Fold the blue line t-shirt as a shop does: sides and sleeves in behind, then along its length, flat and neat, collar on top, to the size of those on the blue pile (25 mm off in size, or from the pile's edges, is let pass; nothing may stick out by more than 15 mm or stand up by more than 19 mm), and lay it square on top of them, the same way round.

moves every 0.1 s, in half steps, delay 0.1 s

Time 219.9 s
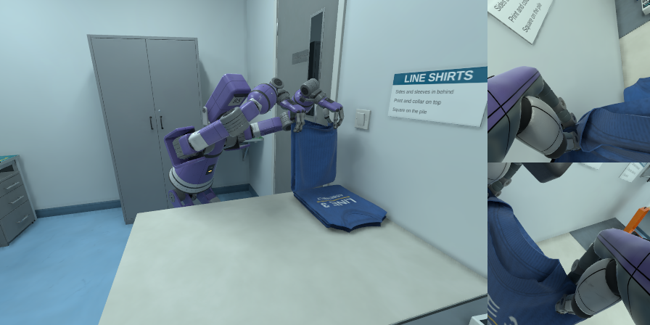C518 R561548508511599495565489425003t514533626i522551626m503551626r487548622e489535482 L607548520526597505435514575001t516467625i521450625m503451626r488452622e565550594

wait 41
R501500504 L500500502
R501502506500502500500e497490505 L503502503500502500500
R503502512500504500500e499484513 L505502505500504500500
R504502516500506500500e500484516 L508504506500506500500
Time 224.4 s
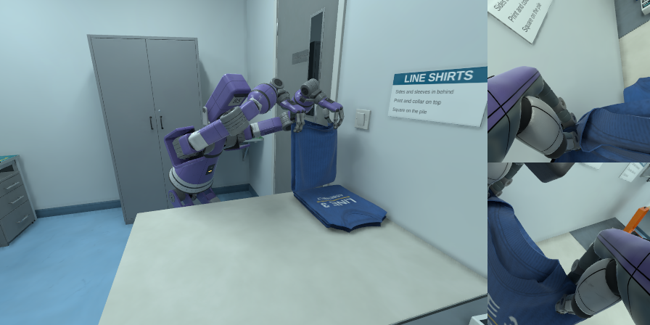C518 R561548509511599495564489424003t514533626i522551626m503551626r487548622e489533483 L607548521526597504436514576001t516467625i521450625m503451626r488452622e565551594

R505504521500508500500 L508504508500508500500
R508504525500510500500 L511506512500510500500
R509506529500510500500 L514506513500510500500
R509506529500510500500 L514506513500510500500
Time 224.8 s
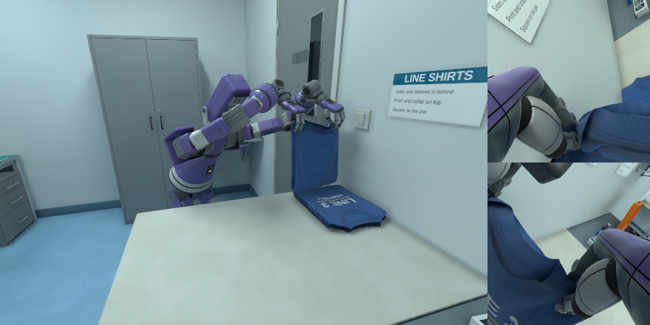C518 R562549513511599495560489421003t514533626i522551626m503551626r487548622e491532487 L609549523526597503440514579001t516467625i521450625m503451626r488452622e565552596

R509506529500510500500 L511506512500510500500
R509504529500510500500e507490537 L511506512500510500500
R507506529500510500500e503484536 L511506512500510500500
R507504527500510500500e503486536 L509504512500510500500
